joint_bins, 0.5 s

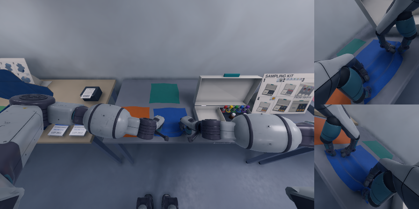R joints 76 66 -105 134 16 -54 73, 452 -182 18, 0 0 -100, 94 35 0, 9, tips 23 49 149, 29 75 152, 6 81 153. L joints 78 38 -106 130 18 -75 86, 456 -9 19, 0 1 -100, -94 34 1, 19, tips 22 -43 151, 30 -80 153, 6 -83 153. Torso joints 547. Base. Head 0 50. Camera 133 0 672, 64 0 -77, 0 -100 0

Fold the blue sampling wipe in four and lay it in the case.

127 128 128 127 127 129 128 29 126 117 133 128 133 130 128 128 129 127 128 128 127 127 129 128 35 127 134 131 128 125 130 128 128 129 128 128 128 128 128 128
